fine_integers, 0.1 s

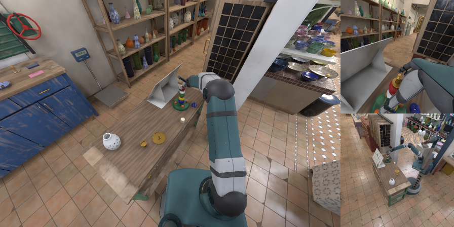R 792 171 231, 20 46 -87, 92 -39 0, 71, tips 16 -12 123, 15 105 124, 6 44 74. Base. Head 7 52. Camera 15 182 847, 61 7 -79, 12 -99 0
79216,17098,23150,-23240,-15373,-6248,7076,1554,-1162,12320,1532,10478,12404,646,4350,7402,0,0,0,1186,9030

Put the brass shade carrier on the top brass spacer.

78875,16667,23735,-23250,-15371,-6253,5885,1554,-62,12420,1532,9278,12504,646,4290,7382,0,0,1,1179,9029
